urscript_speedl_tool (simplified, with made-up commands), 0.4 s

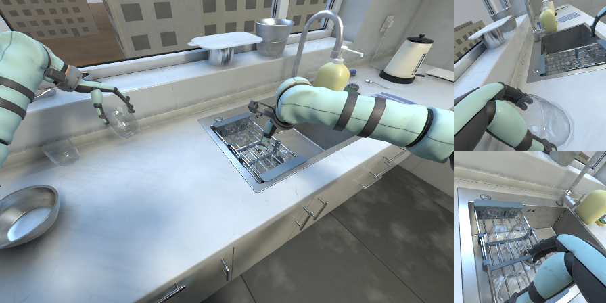R 114 363 422, -30 95 -4, 38 16 91, 75, tips 13 -4 105, 18 83 105, 3 83 106. L -314 290 451, 28 93 -24, -51 -7 -86, 67, tips 14 -1 105, 18 -80 106, 3 -80 106. Base. Head 0 32. Camera 473, 0 70 72, 100 0 0

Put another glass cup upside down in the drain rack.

right: speedl(in_tool([0.095, -0.060, -0.083, 0.40, 0.58, -0.07]), a=5)
right: rq_move(17)
right: set_thumb([0.000, 0.000, 0.000])
right: set_index([0.000, 0.000, 0.000])
right: set_middle([0.000, 0.000, 0.000])
left: speedl(in_tool([0.085, -0.008, -0.011, -0.02, 0.56, -0.49]), a=5)
left: rq_move(89)
left: set_thumb([0.000, 0.000, 0.000])
left: set_index([0.000, 0.000, 0.000])
left: set_middle([0.000, 0.000, 0.000])
set_base([0.000, 0.000, 0.000])
set_head([0.00, 0.00])
